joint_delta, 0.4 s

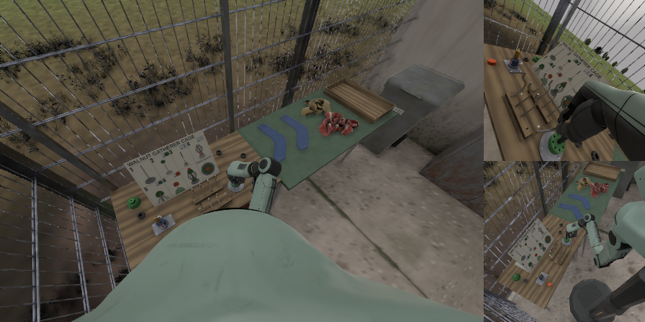R joints 23 4 105 44 -97 -69, 510 -13 186, 5 12 -99, 54 83 13, 0, tips 20 45 148, 24 62 150, 8 53 77, -14 50 68. Torso joints 831. Base. Camera 100 -7 979, 55 -6 -83, -10 -99 0

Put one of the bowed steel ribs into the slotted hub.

R533535488458568599501t503515495i502486494m500500500r500500500 B500500500
